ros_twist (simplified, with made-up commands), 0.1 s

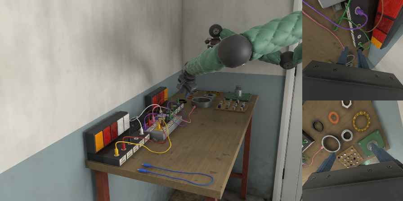R 887 5 256, 0 0 -100, 0 -100 0, 110. L 797 413 141, 51 -30 -81, 84 -3 54, 28. Camera -274 1626 604, 71 -64 -30, -67 -74 -3

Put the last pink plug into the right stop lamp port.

right_twist: {linear: {x: 0.000, y: 0.002, z: 0.000}, angular: {x: 0.00, y: 0.00, z: 0.00}}
right_gripper: {position: 0.110}
left_twist: {linear: {x: 0.051, y: -0.227, z: -0.049}, angular: {x: -1.12, y: 0.70, z: 0.62}}
left_gripper: {position: 0.028}
